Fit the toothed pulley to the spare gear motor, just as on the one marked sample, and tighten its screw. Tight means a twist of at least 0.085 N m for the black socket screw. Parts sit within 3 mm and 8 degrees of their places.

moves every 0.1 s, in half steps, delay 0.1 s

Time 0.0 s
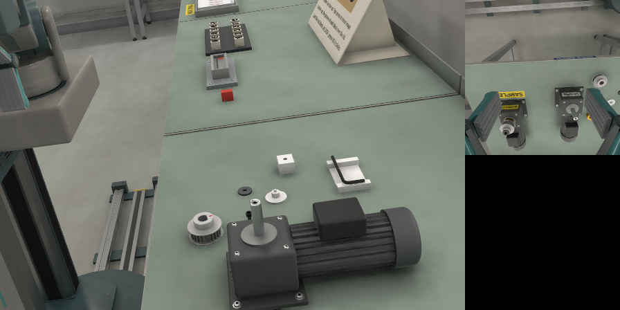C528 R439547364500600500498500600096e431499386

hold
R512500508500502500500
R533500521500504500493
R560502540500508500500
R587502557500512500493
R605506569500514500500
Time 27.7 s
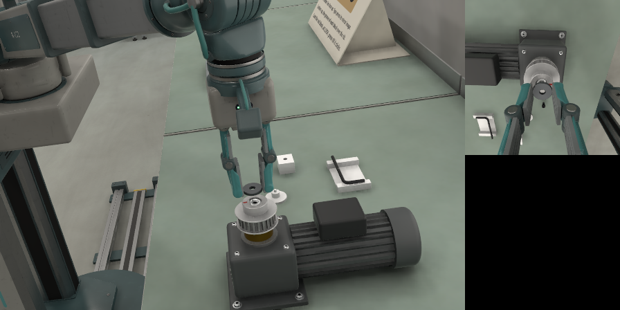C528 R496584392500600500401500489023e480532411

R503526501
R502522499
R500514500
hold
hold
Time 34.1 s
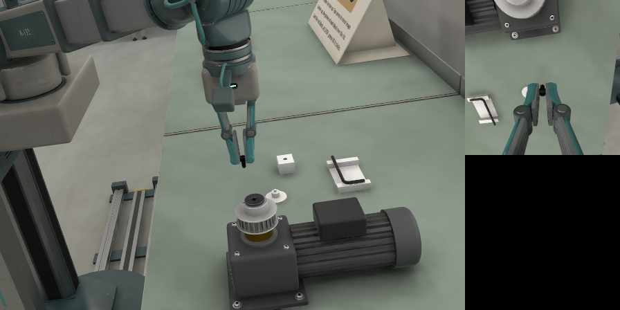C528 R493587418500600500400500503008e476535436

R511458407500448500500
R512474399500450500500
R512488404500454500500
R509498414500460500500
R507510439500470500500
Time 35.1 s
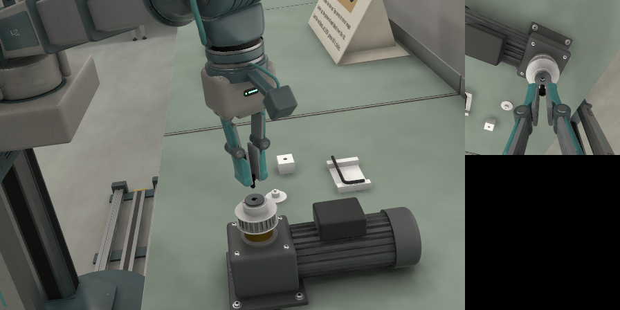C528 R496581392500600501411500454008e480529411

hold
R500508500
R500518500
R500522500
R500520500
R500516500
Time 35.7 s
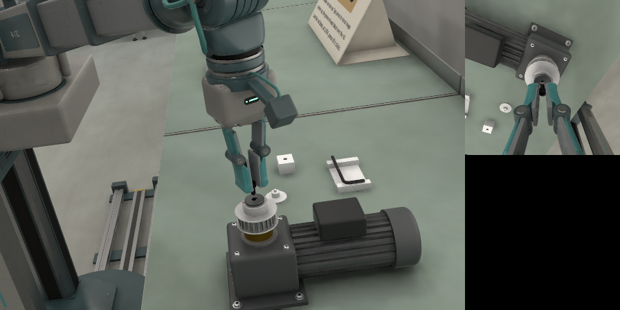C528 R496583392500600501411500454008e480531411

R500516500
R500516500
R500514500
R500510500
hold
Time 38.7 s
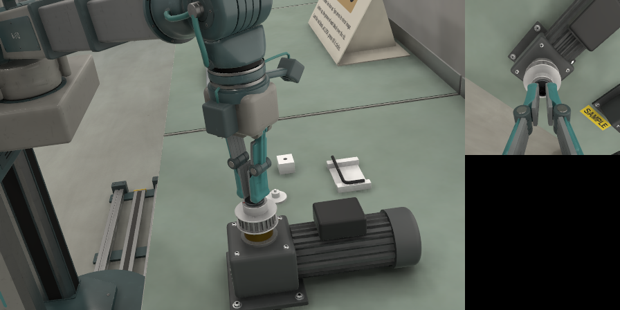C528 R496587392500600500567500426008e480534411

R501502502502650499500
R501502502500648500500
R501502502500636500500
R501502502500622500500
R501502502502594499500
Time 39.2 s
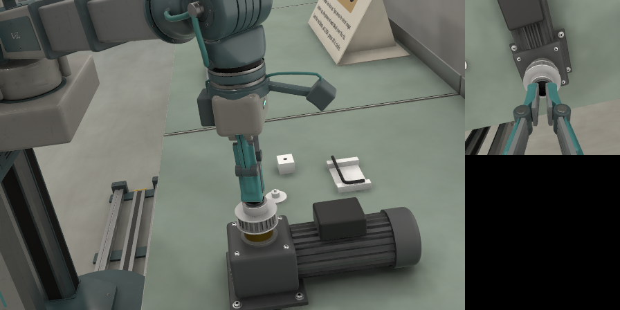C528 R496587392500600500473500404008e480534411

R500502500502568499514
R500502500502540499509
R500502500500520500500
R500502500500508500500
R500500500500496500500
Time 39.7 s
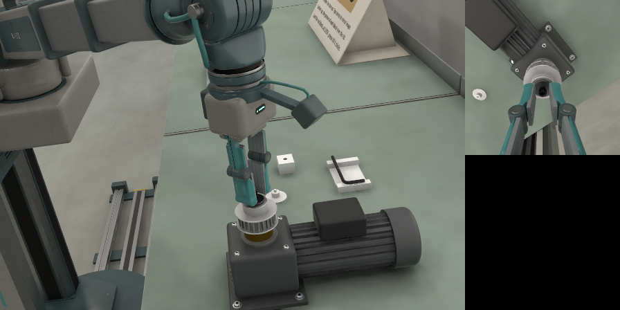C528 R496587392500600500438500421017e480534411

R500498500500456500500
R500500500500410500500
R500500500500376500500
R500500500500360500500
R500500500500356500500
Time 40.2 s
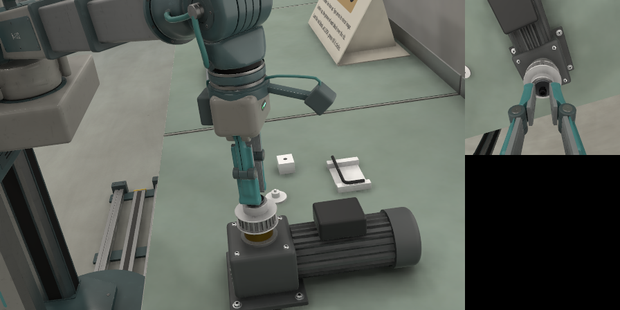C528 R496587392500600500481500402017e480534411

R500500500500354500500
R500500500500354500500
R500500500500354500500
R500500500500352500500
R500500500500352500500
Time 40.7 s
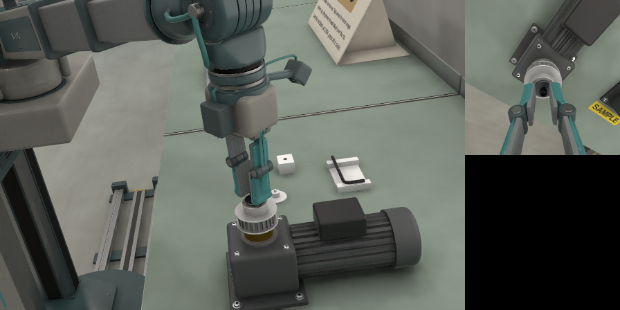C528 R496587392500600500573500432017e480534411

R500500500500352500500
R500500500500354500500
R500500500500354500500
R500500500500354500500
R500500500500352500500
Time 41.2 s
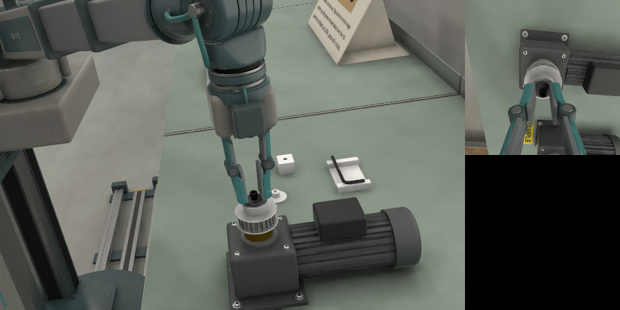C528 R496587392500600500596500527017e480534411

R500500500500352500500
R500500500500352500500
R500500500500354500500
R500500500500354500500
R500500500500354500500
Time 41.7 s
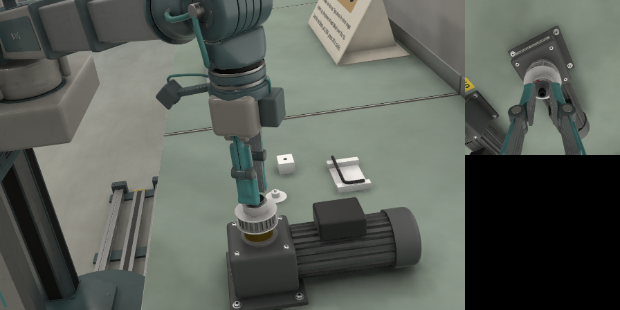C528 R496587392500600500527500596017e480534411

R500500500500352500500
R500500500500352500500
R500500500500352500500
R500500500500354500500
R500500500500354500500
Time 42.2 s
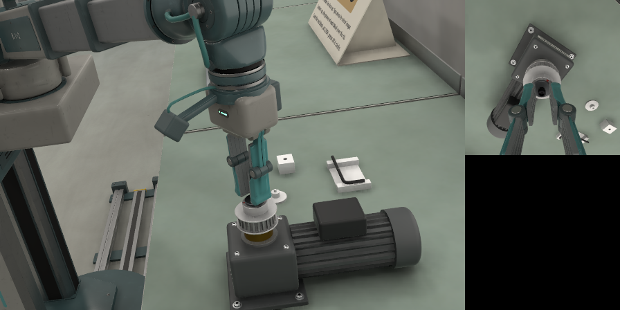C528 R496587392500600500432500573017e480534411

R500500500500354500500
R500500500500352500500
R500500500500358500500
R500502500500382500500
R500504500500414500500
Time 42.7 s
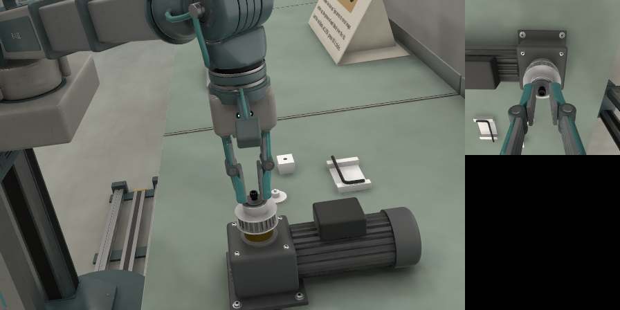C528 R496587392500600500402500482017e480534411

R500504500500450500500
hold
R500500500
R500500500500498500483
hold
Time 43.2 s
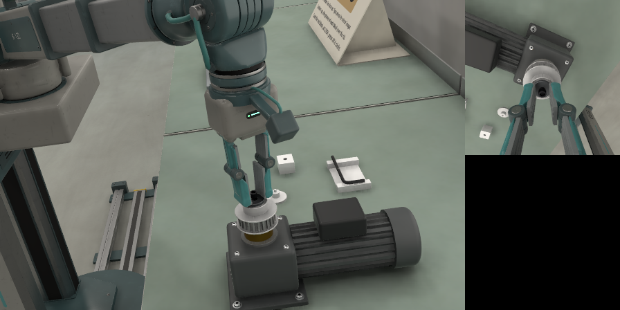C528 R496587392500600500411500454017e480535411

hold
hold
hold
hold
hold
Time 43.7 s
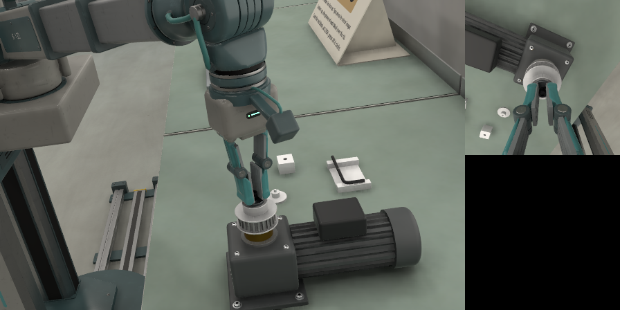C528 R496587392500600500411500454008e480535411

hold
R500500500500546500500
R500500500500592500500
R500500500500630500500
R500498500500644500500
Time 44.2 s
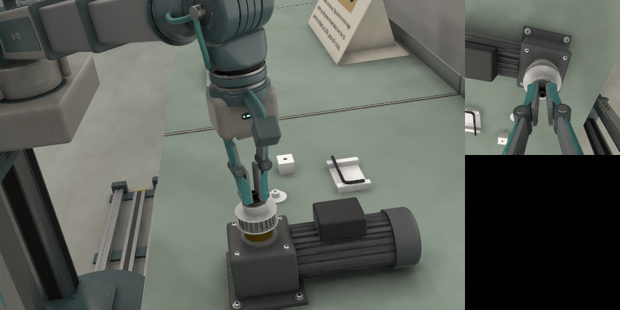C528 R496587392500600500402500481008e480535411

R500498500500648500500
R500498500500650500500
R500498500500650500500
R498498501500650500500
R498498501500650500500
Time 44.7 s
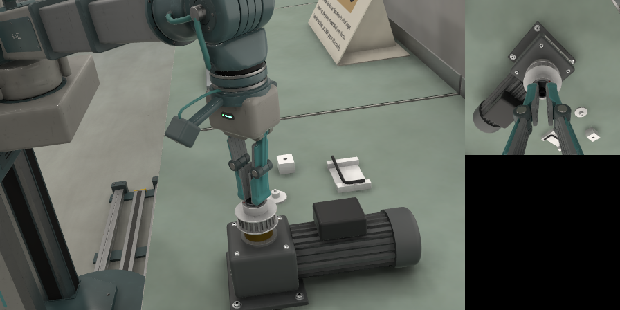C528 R496587392500600500433500574008e480535411

R498498501500650500500
R498498501500650500500
R498498501500650500500
R498498501500652500500
R498498501500652500500
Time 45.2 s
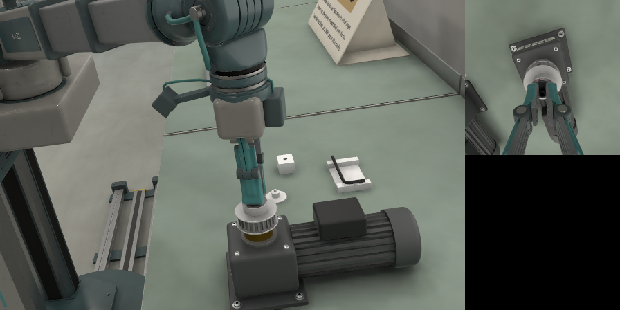C528 R496587392500600500531500595008e480535411

R498498501500652500500
R499498503500650500500
R499498503500650500500
R499498503500650500500
R499498503500650500500
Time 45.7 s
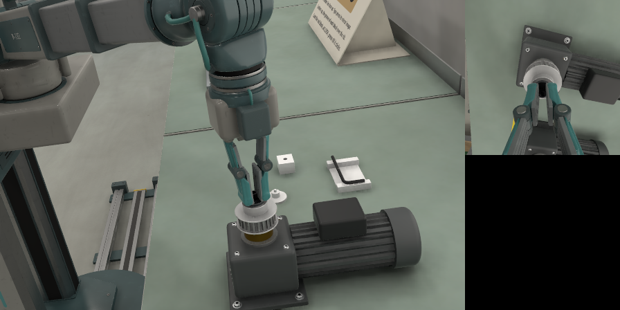C528 R496587392500600500598500521008e480535411

R499498503500650500500
R499498503502650499500
R499498503502650499500
R501498502502650499500
R501498502500652500500
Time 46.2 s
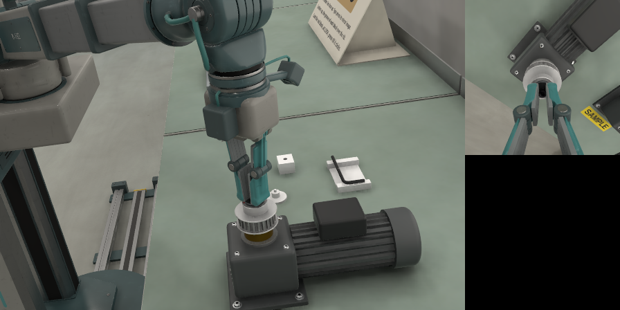C528 R496587392500600500567500426008e480535411

R501498502500652500500
R501498502500648500500
R501498502500636500500
R501498502500620500500
R501498502500594500500
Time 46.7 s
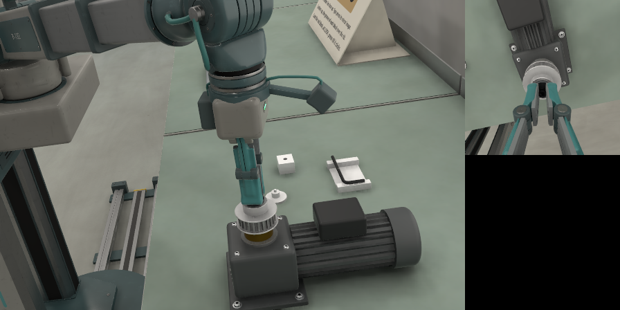C528 R496587392500600500473500404008e480535411

R500498500500570500515
R500498500500542500508
hold
R500498500
R500500500500494500500
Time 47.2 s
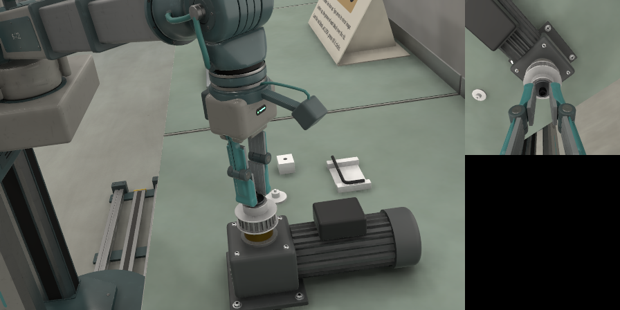C528 R496587392500600500438500422016e480535411

R500500500500454500500
R500500500500408500500
R500500500500374500500
R500500500500358500500
R500500500500352500500
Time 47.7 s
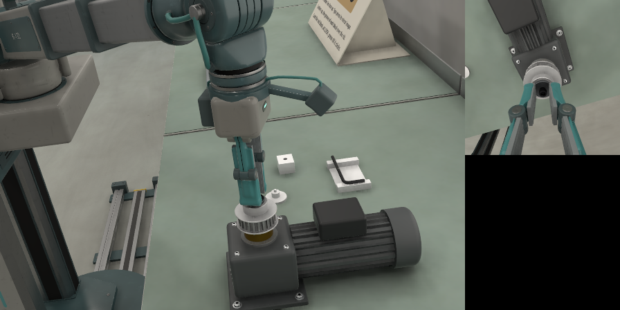C528 R496587392500600500482500402016e480535411

R500500500500350500500
R500500500500350500500
R500500500500350500500
R500500500500350500500
R500500500500350500500
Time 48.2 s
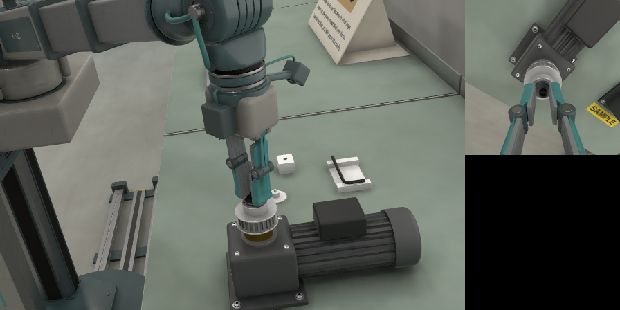C528 R496587392500600500575500434016e480535411

R500500500500348500500
R500500500500348500500
R500500500500348500500
R500500500500350500500
R500500500500350500500
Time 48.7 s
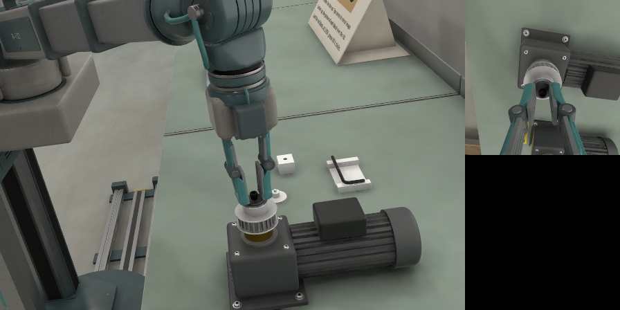C528 R496587392500600500594500533016e480535411

R500500500500350500500
R500500500500350500500
R500500500498350501500
R500500500498350501500
R500500500500348500500
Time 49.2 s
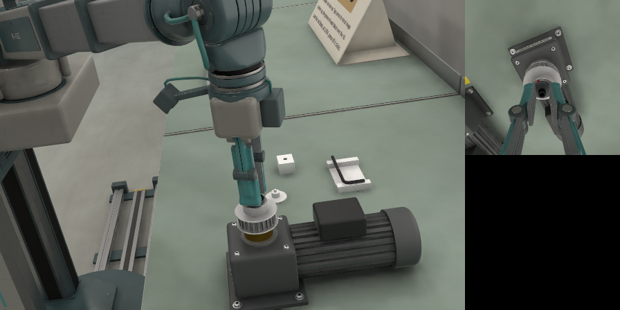C528 R496587392500600500519500598016e480535411

R500500500500348500500
R500500500500350500500
R500500500500350500500
R500500500500350500500
R500500500500350500500
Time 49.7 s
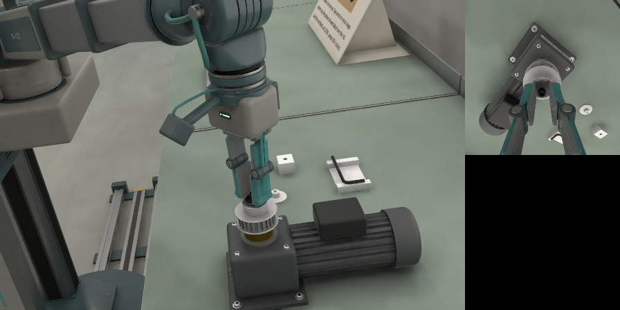C528 R496587392500600500425500566016e480535411

R500500500500350500500
R500500500500348500500
R500500500500356500500
R500500500500396500500
R500500500499440498500
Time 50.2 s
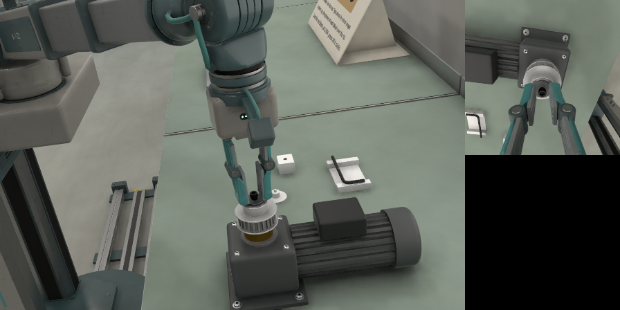C528 R496587392500600500405500470016e480535411

hold
R500500500500492500483
hold
hold
hold
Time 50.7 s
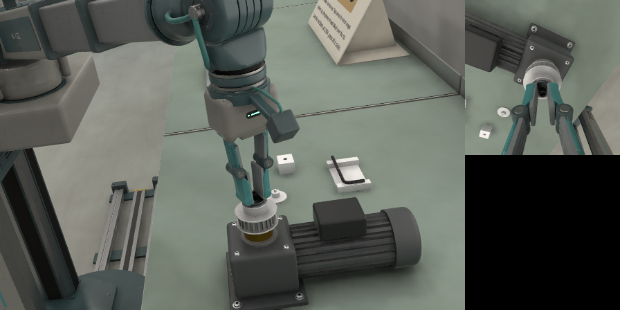C528 R496587392500600500411500453009e480535411

hold
hold
hold
hold
R500500500500546500500
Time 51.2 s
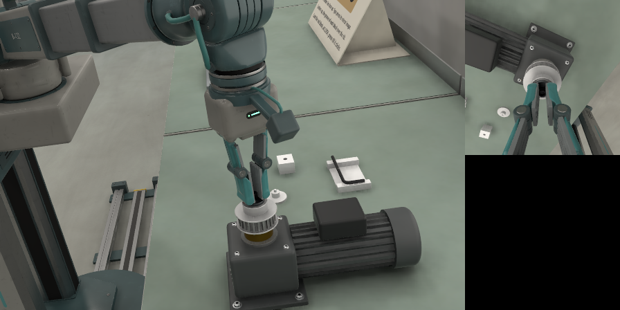C528 R496587392500600500411500454008e480535411

R500500500500594500500
R500500500500630500500
R500500500500644500500
R500500500500648500500
R500500500500650500500
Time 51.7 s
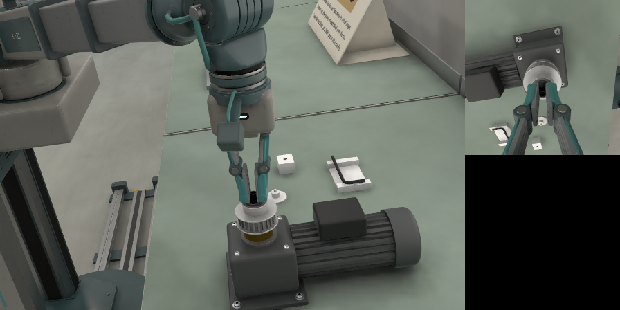C528 R496587392500600500402500521008e480535411

R500500500500650500500
R498500501500650500500
R498500501500650500500
R498500501500652500500
R498498501500652500500
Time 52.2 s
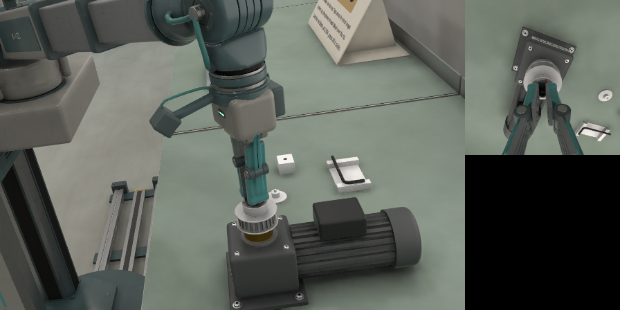C528 R496587392500600500459500591008e480535411

R498498501500650500500
R498498501500650500500
R498498501500650500500
R498498501502652499500
R499498503502650499500
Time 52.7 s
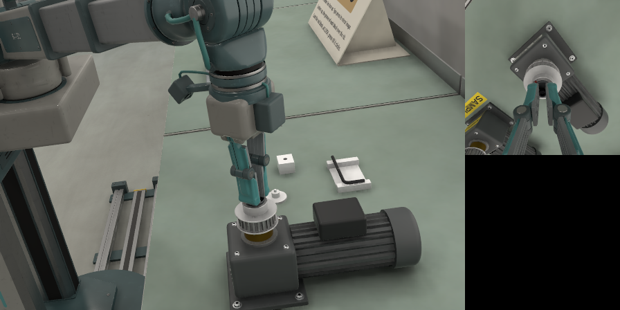C528 R496587392500600499567500574008e480535411

R499498503502650499500
R499498503502650499500
R499498503502652499500
R499498503502652499500
R499498503502650499500
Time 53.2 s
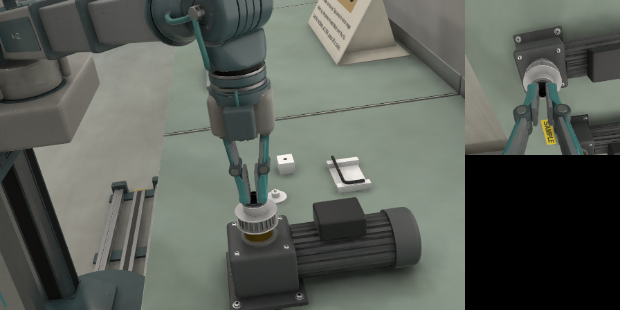C528 R496587392500600500598500479008e480535411

R499498503502650499500
R501498502502650499500
R501498502500650500500
R501498502500650500500
R501498502500648500500
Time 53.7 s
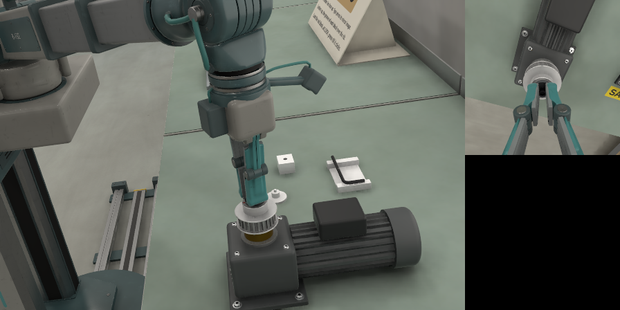C528 R496587392500600500531500405008e480535411

R501498502500638500500
R501498502500622500500
R501498502500594500500
R500498500500568500514
R500498500502540499509
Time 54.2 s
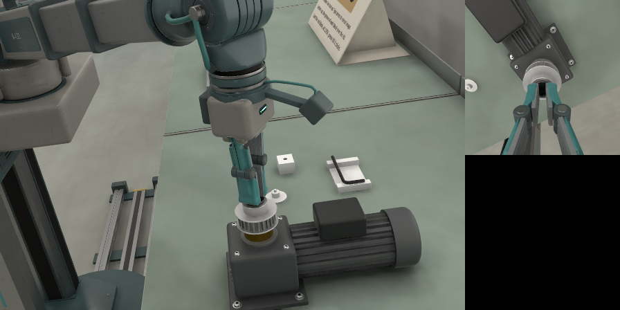C528 R496587392500600500449500414008e480535411

hold
R500498500500508500500
hold
R500500500
R500500500500492500500
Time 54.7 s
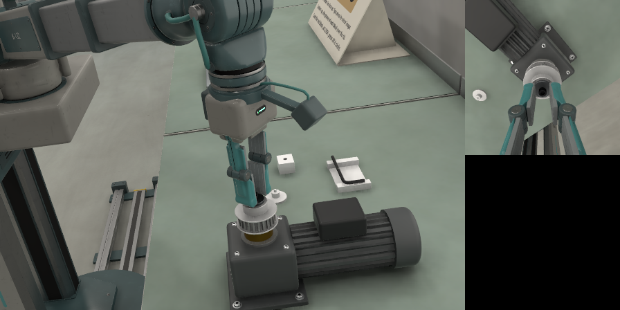C528 R496587392500600500438500422017e480535411

R500500500500454500500
R500500500500408500500
R500500500500374500500
R500500500500358500500
R500500500500352500500
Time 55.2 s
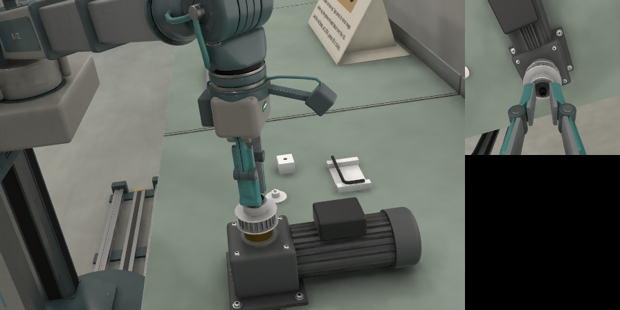C528 R496587392500600500482500402017e480535411

R500500500500350500500
R500500500500350500500
R500500500500350500500
R500500500500350500500
R500500500500350500500
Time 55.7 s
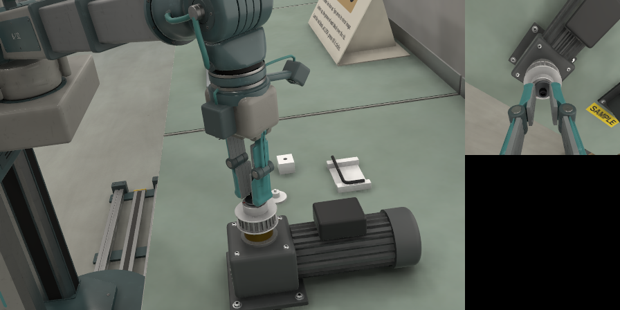C528 R496587392500600500575500434017e480535411

R500500500500350500500
R500500500500348500500
R500500500500348500500
R500500500500348500500
R500500500500350500500
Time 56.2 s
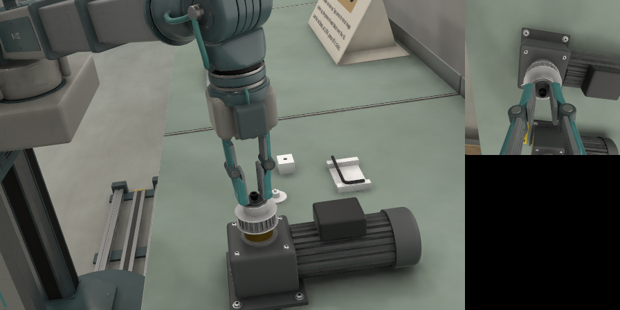C528 R496587392500600500594500533017e480535411

R500500500500350500500
R500500500500350500500
R500500500500350500500
R500500500498350501500
R500500500498350501500
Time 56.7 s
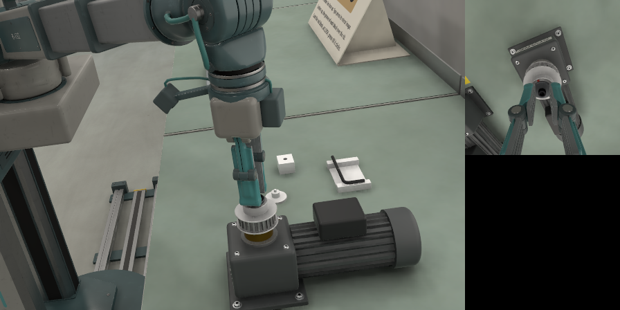C528 R496587392500600500519499598017e480535411

R500500500500348500500
R500500500500348500500
R500500500500350500500
R500500500500350500500
R500500500500350500500
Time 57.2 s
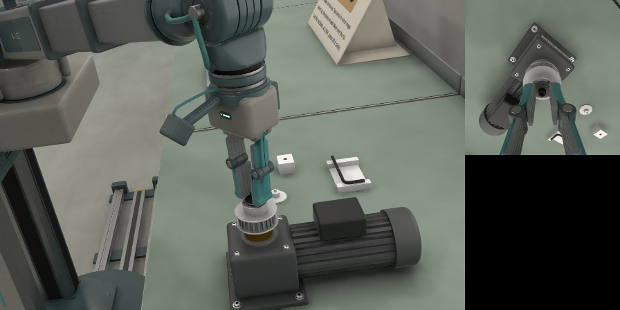C528 R496587392500600500424500566017e480535411

R500500500500350500500
R500500500500350500500
R500500500500356500500
R500500500500394500500
hold
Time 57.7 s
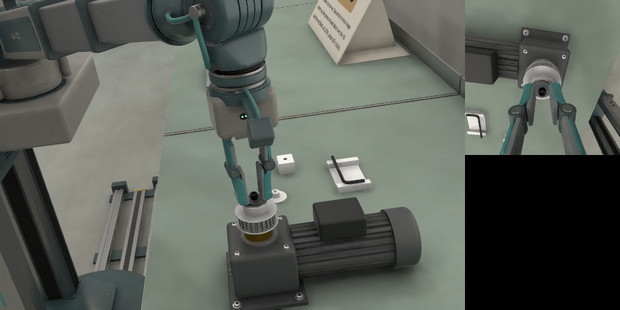C528 R496587392500600500405500470017e480535411

hold
R500500500500492500483
hold
hold
hold
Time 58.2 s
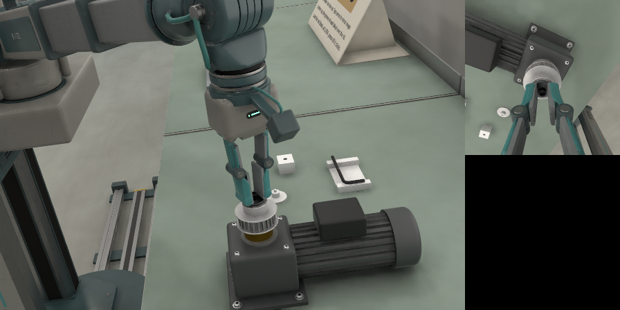C528 R496587392500600500412500453009e480535411

hold
hold
hold
hold
R500500500500548500500
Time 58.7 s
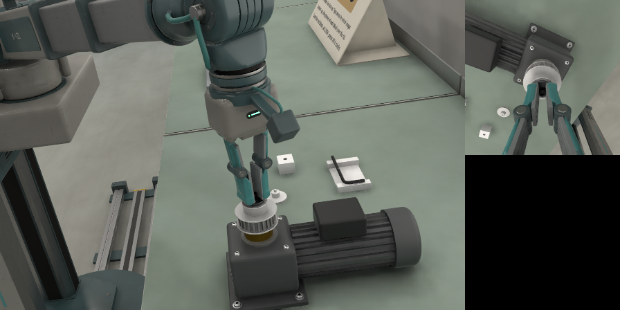C528 R496587392500600500412500453008e480535411

R500500500500594500500
R500500500500630500500
R500500500500644500500
R500500500500648500500
R500500500500650500500
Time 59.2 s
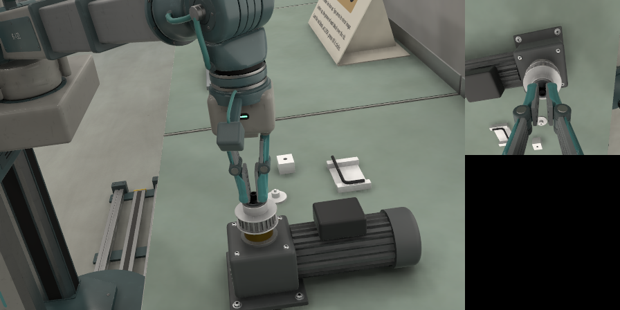C528 R496587392500600500402500521008e480535411

R498500501500650500500
R498500501500650500500
R498500501500650500500
R498500501500650500500
R498500501500652500500
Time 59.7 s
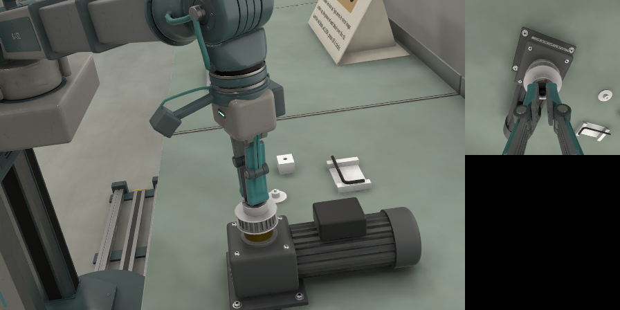C528 R496587392500600500469500595008e480535411

R498500501500652500500
R498498501500652500500
R498498501500650500500
R498498501500650500500
R499498503500650500500
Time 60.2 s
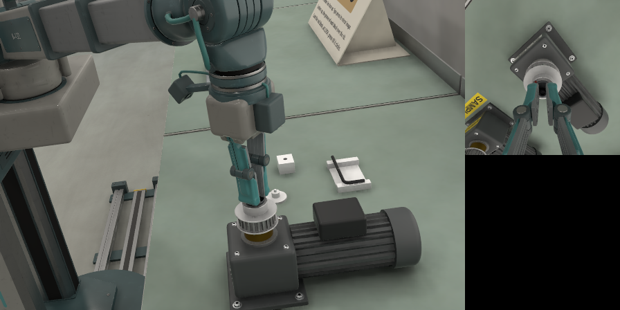C528 R496587392500600500567500574008e480535411

R499498503500650500500
R499498503502650499500
R499498503502650499500
R499498503502650499500
R499498503502652499500
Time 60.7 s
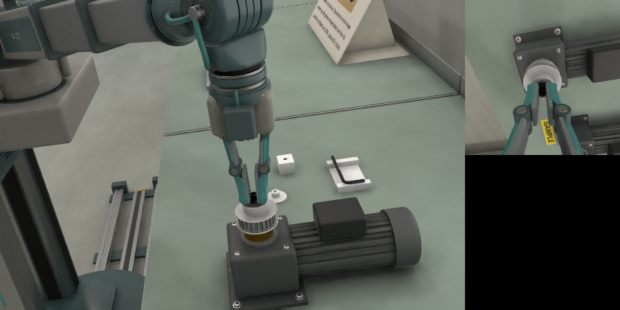C528 R496587392500600500598500479008e480535411

R499498503502652499500
R501498502502650499500
R501498502500650500500
R501498502500650500500
R501498502500648500500
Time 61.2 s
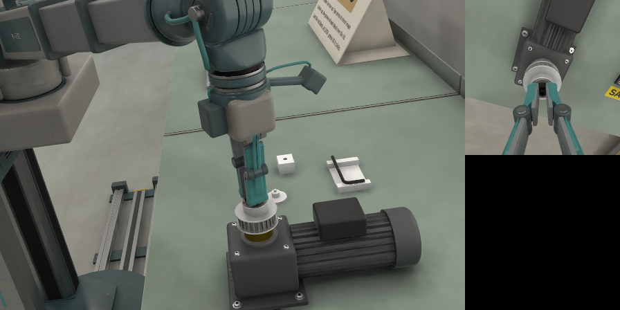C528 R496587392500600500531500405008e480535411

R501498502500638500500
R501498502500622500500
R501498502500594500500
R500498500500568500514
R500498500500540500508
